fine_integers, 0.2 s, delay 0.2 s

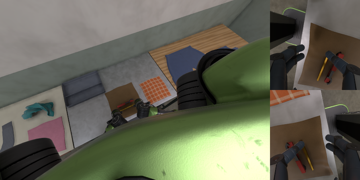R 217 -116 77, 0 -1 -100, -99 15 0, 50, tips 0 -34 146, 12 33 147, -12 33 147. L 209 64 76, 0 0 -100, 98 20 0, 50, tips 0 34 145, 12 -33 147, -12 -33 147. Base. Head -24 67. Camera 84 -19 861, 35 -16 -92, -40 -92 0
21696,-11591,7691,20511,-23739,68,5025,0,-3420,14573,1151,3286,14656,-1152,3344,14695,20942,6412,7576,-19845,-24318,3,4977,0,3411,14538,1152,-3277,14687,-1151,-3276,14687,0,0,0,-4153,11756

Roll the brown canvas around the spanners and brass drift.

21624,-12027,7635,20507,-23758,43,5015,0,-3413,14578,1151,3278,14699,-1151,3306,14689,20922,5979,7625,-19846,-24311,-35,5020,0,3456,14539,1152,-3304,14690,-1151,-3304,14690,11,-19,2,-4135,11727
